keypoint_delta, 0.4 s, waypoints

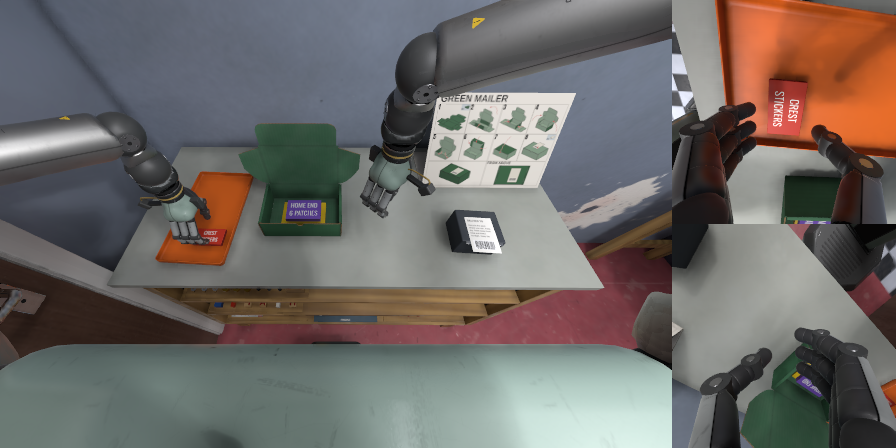R 116 450 357, 0 100 0, -71 1 -71, 26, tips 0 -23 145, 23 21 146, 0 21 146, -23 21 147. L -388 579 362, -1 100 0, 2 0 100, 64, tips 0 42 145, 23 -40 147, 0 -40 147, -23 -40 147. Base. Head 0 57. Camera 1470, 0 84 54, 100 0 0

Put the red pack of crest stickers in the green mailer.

R500500500503500503497500497t500500500i500499500m500499500r500500500 L497551501501501504501501495t500500500i500500500m500500500r500500500 B500500500
